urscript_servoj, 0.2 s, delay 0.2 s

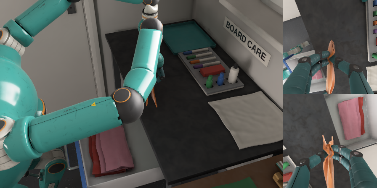R joints 126 38 -70 72 98 -100 -98, 566 -13 943, -1 1 -100, -95 32 1, 3, tips 0 -10 143, 12 10 145, -12 11 145. L joints 142 52 -109 64 -57 87 16, 626 170 965, -1 -1 -100, 95 -33 -1, 0, tips 0 7 143, 12 -8 145, -12 -8 145. Torso joints 357. Base. Camera 295 -750 1622, 22 70 -68, 95 -31 -1
servoj([2.1936, 0.6609, -1.2303, 1.2576, 1.7168, -1.7402, -1.7177]) # right
rq_move(249) # right
set_thumb([0.000, -0.010, 0.143]) # right
set_index([0.012, 0.010, 0.145]) # right
set_middle([-0.012, 0.011, 0.145]) # right
servoj([2.4826, 0.9111, -1.8944, 1.1155, -1.0007, 1.5150, 0.2769]) # left
rq_move(255) # left
set_thumb([0.000, 0.007, 0.143]) # left
set_index([0.012, -0.008, 0.145]) # left
set_middle([-0.012, -0.008, 0.145]) # left
set_torso([0.357])
set_base([0.000, 0.000, 0.0000])

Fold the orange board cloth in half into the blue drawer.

servoj([2.1943, 0.6608, -1.2308, 1.2578, 1.7170, -1.7415, -1.7155]) # right
rq_move(255) # right
set_thumb([0.000, 0.008, 0.134]) # right
set_index([0.012, -0.003, 0.139]) # right
set_middle([-0.012, -0.004, 0.139]) # right
servoj([2.4831, 0.9130, -1.8938, 1.1180, -1.0006, 1.5135, 0.2775]) # left
set_thumb([0.000, -0.009, 0.134]) # left
set_index([0.012, 0.006, 0.139]) # left
set_middle([-0.012, 0.005, 0.139]) # left
set_base([-0.007, -0.009, -0.0194])
